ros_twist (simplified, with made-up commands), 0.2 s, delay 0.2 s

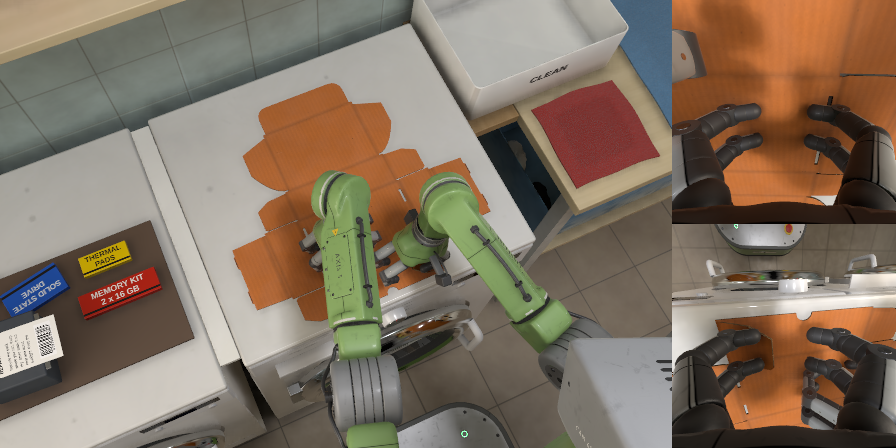R 442 -37 29, 0 21 -98, 0 98 21, 45, tips 18 -30 131, 18 30 131, -18 30 131, -18 -31 131. L 528 52 0, 1 -1 -100, 0 100 -1, 45, tips 19 30 131, 18 -31 130, -18 -31 131, -18 31 130. Base. Camera 117 247 1274, 34 -15 -93, -40 -91 0

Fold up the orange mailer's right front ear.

right_twist: {linear: {x: 0.001, y: 0.006, z: -0.015}, angular: {x: 0.00, y: 0.00, z: 0.00}}
right_gripper: {position: 0.045}
right_thumb: {thumb_x: 0.000, thumb_y: 0.000, thumb_z: 0.000}
right_index: {index_x: 0.000, index_y: 0.000, index_z: 0.000}
right_middle: {middle_x: 0.000, middle_y: 0.000, middle_z: 0.000}
right_ring: {ring_x: 0.000, ring_y: 0.000, ring_z: 0.000}
left_twist: {linear: {x: 0.000, y: 0.000, z: 0.000}, angular: {x: 0.00, y: 0.00, z: 0.00}}
left_gripper: {position: 0.050}
left_thumb: {thumb_x: 0.000, thumb_y: 0.000, thumb_z: 0.000}
left_index: {index_x: 0.000, index_y: -0.001, index_z: 0.005}
left_middle: {middle_x: 0.000, middle_y: 0.000, middle_z: 0.000}
left_ring: {ring_x: 0.000, ring_y: 0.000, ring_z: 0.000}
cmd_vel: {linear: {x: 0.000, y: 0.000}, angular: {z: 0.00}}
